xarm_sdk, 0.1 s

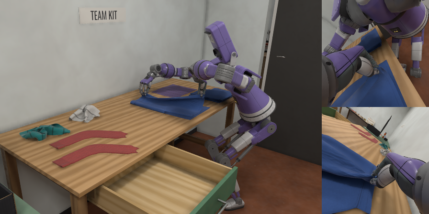R 653 -225 858, 19 17 -97, 71 65 26, 1, tips 16 31 124, 21 48 125, 2 47 125, -13 47 122. L 306 23 917, 0 1 -100, 68 73 0, 0, tips 15 -43 124, 20 -56 126, 4 -54 124, -13 -50 121. Base. Camera 985 1718 1491, -21 -91 -35, -98 22 3
right.set_servo_cartesian([652.9, -224.8, 857.6, 165.0, 0.1, 132.6])
right.set_gripper_position(9)
right.move_thumb(16.1, 31.4, 124.3)
right.move_index(21.5, 47.8, 124.8)
right.move_middle(2.2, 47.0, 125.2)
right.move_ring(-12.6, 47.1, 121.7)
left.set_servo_cartesian([305.7, 23.4, 916.6, 179.8, -0.3, 137.2])
left.set_gripper_position(0)
left.move_thumb(14.8, -42.8, 124.1)
left.move_index(20.2, -56.5, 126.2)
left.move_middle(4.1, -54.2, 124.3)
left.move_ring(-12.7, -49.8, 121.5)
base.move(0.0, 0.0, 0.0)

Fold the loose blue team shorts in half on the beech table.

right.set_servo_cartesian([648.6, -230.1, 848.7, 161.8, -0.1, 132.6])
right.set_gripper_position(0)
right.move_thumb(19.1, 66.2, 109.2)
right.move_index(17.9, 27.7, 113.9)
right.move_middle(5.3, 37.3, 119.5)
right.move_ring(-12.6, 47.0, 121.6)
left.set_servo_cartesian([295.7, 14.1, 888.7, 180.0, -0.1, 137.8])
left.move_thumb(19.4, -75.0, 106.4)
left.move_index(19.6, -34.3, 116.1)
left.move_middle(5.0, -46.2, 120.9)
left.move_ring(-12.6, -50.5, 121.3)
base.move(0.0, -0.1, 0.0)
